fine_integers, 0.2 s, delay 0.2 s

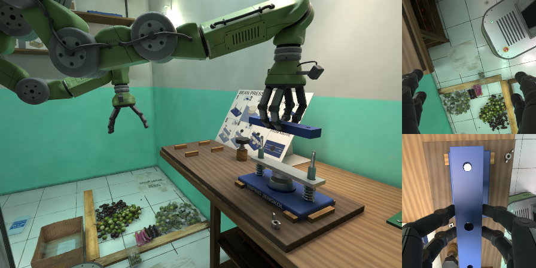R 502 -569 202, 0 1 -100, -97 25 0, 29, tips 19 -23 146, 18 23 146, -18 23 146, -18 -23 146. L 383 58 114, 3 -16 -99, -85 52 -11, 126, tips 18 74 147, 18 -74 147, -18 -74 147, -18 74 147. Base. Camera -7 -824 304, 66 71 -23, 73 -68 0
50234,-56928,20166,-19259,24741,110,2950,1879,-2275,14560,1842,2275,14591,-1842,2268,14590,-1842,-2283,14572,38296,5817,11363,15058,-26937,2360,12610,1842,7400,14657,1842,-7408,14653,-1842,-7408,14653,-1842,7408,14653,0,0,0

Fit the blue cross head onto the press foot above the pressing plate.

49382,-59207,18403,-19277,24767,21,1479,1870,157,13492,1842,-1216,12892,-1842,-1296,12814,-1842,1202,12874,38266,5872,11359,15055,-26935,2381,12610,1842,7400,14657,1842,-7408,14653,-1842,-7408,14654,-1842,7408,14653,-3,6,-1
